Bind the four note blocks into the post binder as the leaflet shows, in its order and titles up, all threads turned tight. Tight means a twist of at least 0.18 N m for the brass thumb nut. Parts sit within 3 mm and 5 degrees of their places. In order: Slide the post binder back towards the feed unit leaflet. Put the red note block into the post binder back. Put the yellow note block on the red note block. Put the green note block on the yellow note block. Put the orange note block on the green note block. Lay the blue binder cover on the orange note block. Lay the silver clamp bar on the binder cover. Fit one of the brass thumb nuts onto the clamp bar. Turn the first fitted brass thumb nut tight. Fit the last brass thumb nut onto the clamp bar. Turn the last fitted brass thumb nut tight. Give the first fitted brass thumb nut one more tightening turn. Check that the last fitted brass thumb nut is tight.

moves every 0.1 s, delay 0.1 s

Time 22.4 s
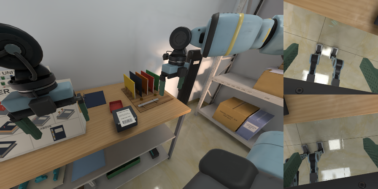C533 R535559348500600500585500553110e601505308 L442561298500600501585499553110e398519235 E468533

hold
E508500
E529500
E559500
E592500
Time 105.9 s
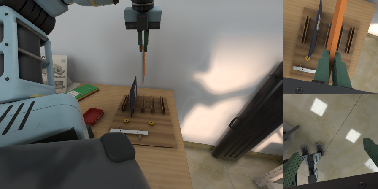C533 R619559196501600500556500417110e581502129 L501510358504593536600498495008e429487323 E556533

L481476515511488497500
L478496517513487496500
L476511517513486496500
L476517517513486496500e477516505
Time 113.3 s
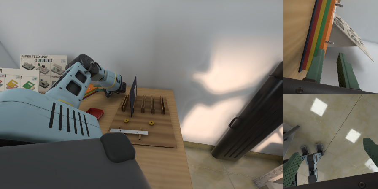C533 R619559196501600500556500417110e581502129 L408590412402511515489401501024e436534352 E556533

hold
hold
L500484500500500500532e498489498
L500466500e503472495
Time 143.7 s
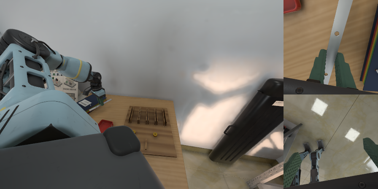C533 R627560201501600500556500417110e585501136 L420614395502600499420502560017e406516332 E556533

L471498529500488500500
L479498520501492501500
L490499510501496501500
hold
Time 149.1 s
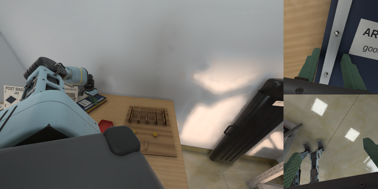C533 R627560201501600500556500417110e585501136 L401622409502600501414501551038e407533339 E556533

L515471488500501500500
L529482477500503500500e496467485
L538492471500504501500e498470486
L541500469500503500500e503474489
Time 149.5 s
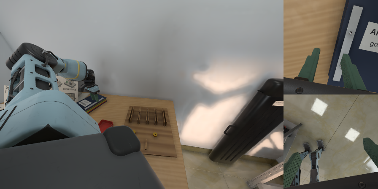C533 R627560202501600500556500417110e585501137 L412614401501600502416500554038e406520334 E556533

L542504467499503500500e507477492
L542504467499504500500
L542503468499504500500
L542503468499503500500
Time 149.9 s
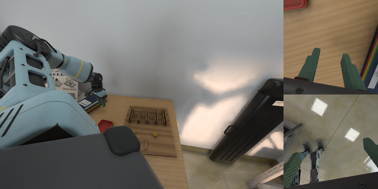C533 R627560201501600500556500417110e585501137 L428615389500600501419500558038e408512331 E556533

L542504468500503500500
L542504468500504500500
L542503468499504500500
L542503468499504499500
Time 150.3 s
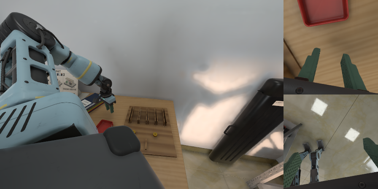C533 R627560201501600500556500417110e585501137 L450616373500600501422500563038e418504332 E556533

L542504468500504499500
L541504468500503500500
L541504468500503500500
L542504468499504500500
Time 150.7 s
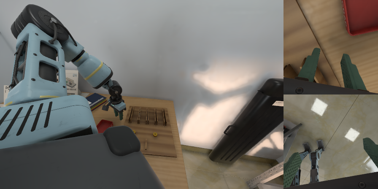C533 R627560201501600500556500417110e585501137 L466618360500600501425500566038e427501334 E556533

L541504469499504500500e531500510
L539503471500503500500e522506511
L532503475500502500500e516508510
L523502481500502500500e510508508
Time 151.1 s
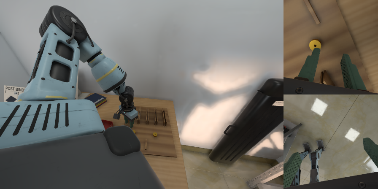C533 R627560201501600500556500417110e585501137 L483619347499600500429499570038e440500339 E556533

L513501490
hold
L500500501499500499500
hold
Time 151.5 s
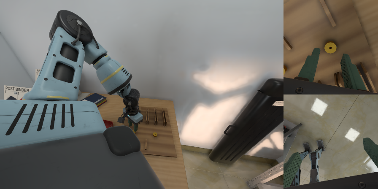C533 R627560201501600500556500417110e585501137 L488620343499600500430499571038e444502341 E556533

hold
L500511501500501500500
L501521501501502500500
L501523500
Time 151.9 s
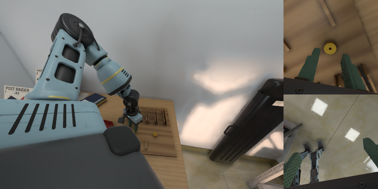C533 R627560201501600500556500417110e585501137 L488624344500600500431500572038e445506343 E556533

L501520501500501500500
L500515500
L500510500
L500505500
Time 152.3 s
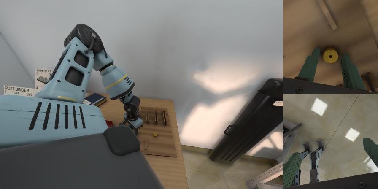C533 R627560201501600500556500417110e585501137 L488631344500600500431500573038e449510346 E556533

hold
hold
L500500500500500500462
hold
hold
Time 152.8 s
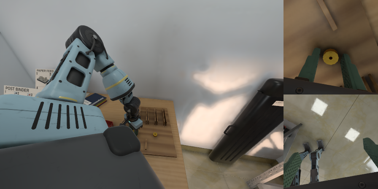C533 R627560201501600500556500417110e585501137 L488632344500600500431500573025e449511347 E556533

hold
L500497500
L500484500e494486492
L499470501500499500500e486478486
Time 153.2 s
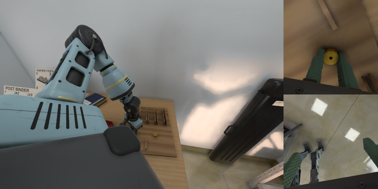C533 R627560201501600500556500417110e585501136 L488629344500600500431500573023e448508345 E556533

L493470506500493500500e478480485
L486478512500486500500
L483488516500483500500
L482495517500482500500
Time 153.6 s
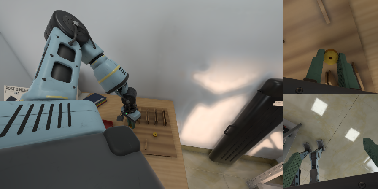C533 R627560201500600500556500417110e585502137 L484619348500600500422500562023e441503341 E556533

L482498516500481501500
L482498516501481501500
L482498517501482500500
L482498516500482500500
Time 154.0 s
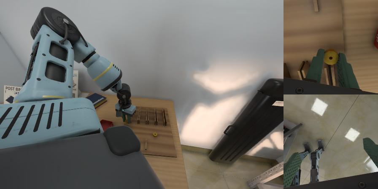C533 R627560201500600500556500417110e585502137 L475618356500600500406500535023e433501337 E556533

L482498516500482500500
L482498516501482501500
L482498517501481501500
L482498517500482500500
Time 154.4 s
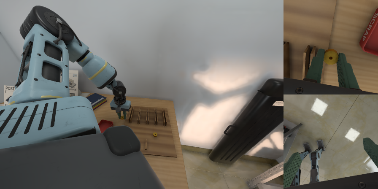C533 R627560201501600500556500417110e585502137 L468617362500600500401500511023e430501336 E556533

L482498516500482500500
L481498516500482501500
L482498517500482501500
L482498516501481500500
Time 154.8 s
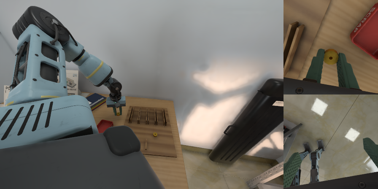C533 R627560201501600500556500417110e585502137 L459616370500600500402500480023e426502335 E556533

L482498516501481500500
L482498516500482500500
L482498516500482500500
L482498517500482500500
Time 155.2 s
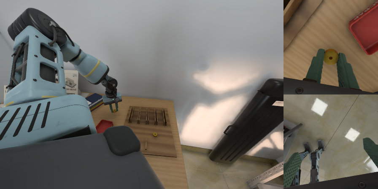C533 R627560201501600500556500417110e585502137 L451616377500600500412500453023e424502334 E556533

L482498517500482500500
L482498516501482500500
L482498516501481501500
L482498517500481501500
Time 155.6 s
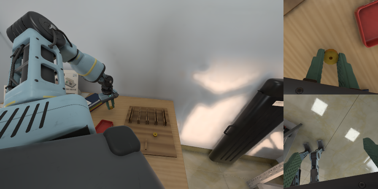C533 R627560201501600500556500417110e585502137 L443615384500600501429501430023e422504335 E556533

L482498516500482500500
L482498516500482500500
L481498517500482500500
L482498517500482500500
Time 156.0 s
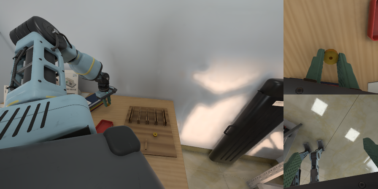C533 R627560201501600500556500417110e585502137 L436614391500600500448500415023e422506336 E556533

L482498516501482501500
L482498516501481501500
L482498516500481500500
L482498517500482500500
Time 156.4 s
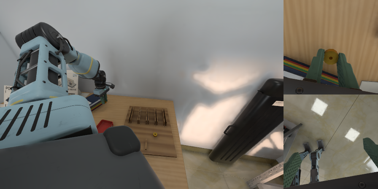C533 R627560201501600500556500417110e585502137 L428613398500600500474500403023e421509338 E556533

L482498517500482500500
L482498516501482500500
L482498516501482501500
L482498517500482501500
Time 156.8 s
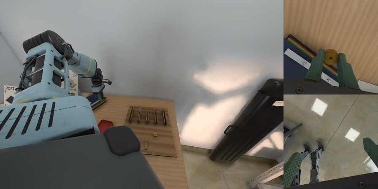C533 R627560201501600500556500417110e585502137 L420612405500600501501501400023e421514340 E556533

L482498517500482500500
L482498517501481500500
L483498516501482500500
L484499515500484500500
